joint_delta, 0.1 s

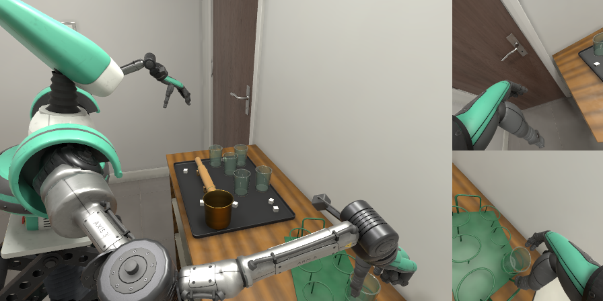R joints 59 77 -34 70 86 -65 -16, 557 -583 918, -1 -1 -100, 100 4 -1, 67, tips 15 6 124, 24 88 125, 6 87 125, -10 41 62, -21 40 56. L joints 74 88 -41 109 81 -77 25, 504 416 1022, 0 0 -100, -100 -7 0, 96, tips 15 12 123, 21 -104 125, 4 -107 126, -13 -107 122, -28 -103 103. Torso joints 184. Base. Camera 117 -775 1387, 43 79 -44, 88 -47 2

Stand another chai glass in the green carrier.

R517493504555477472546509t500495500i500504500m500505500r500500502l500500501 L500499500499499500500500t500499500i500498500m500500500r500501500l500498499 B500500500
